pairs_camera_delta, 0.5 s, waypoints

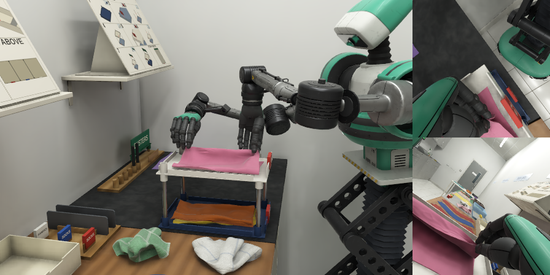R -54 28 1263, -12 93 -34, -18 -36 -91, 0, tips 17 55 122, 21 68 125, 4 61 125, -13 60 122, -27 62 110. L 144 39 1213, -11 93 -35, -16 -36 -92, 0, tips 13 -35 123, 22 -46 124, 4 -46 125, -13 -47 122, -28 -49 110. Base. Camera 556, 0 -97 -25

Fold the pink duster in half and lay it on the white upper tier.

R: position x=+2 y=+12 z=+8 rotation rx=-2.7 ry=-0.2 rz=+0.8 thumb thumb_x=+0 thumb_y=+10 thumb_z=-4 index index_x=-1 index_y=-9 index_z=-2 middle middle_x=+1 middle_y=-5 middle_z=-2 ring ring_x=+0 ring_y=+0 ring_z=+0 little little_x=+0 little_y=+0 little_z=+0 | L: position x=+2 y=+12 z=+8 rotation rx=-2.1 ry=+0.3 rz=+0.8 thumb thumb_x=+3 thumb_y=-13 thumb_z=-5 index index_x=-2 index_y=+9 index_z=-4 middle middle_x=+1 middle_y=+5 middle_z=-3 little little_x=+0 little_y=+0 little_z=+0 | base forward=+0 left=+0 turn_left=+0.0
